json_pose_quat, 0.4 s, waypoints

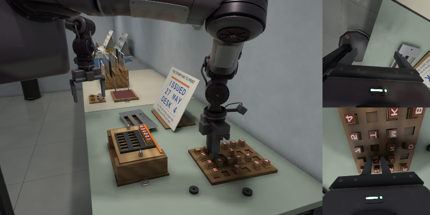R 478 -279 790, 0 0 -100, -45 -89 0, 25. L 330 256 891, 0 0 -100, 99 -13 0, 110. Base. Camera -87 -661 1203, 63 69 -36, 74 -67 -1
{"right": {"position": [0.478, -0.279, 0.790], "rotation": [0.002, 0.972, -0.233, 0.001], "gripper": 0.025}, "left": {"position": [0.330, 0.256, 0.891], "rotation": [0.000, -0.752, -0.660, 0.000], "gripper": 0.110}, "base": [0.000, 0.000, 0.000]}

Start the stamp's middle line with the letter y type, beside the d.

{"right": {"position": [0.478, -0.278, 0.793], "gripper": 0.000}}
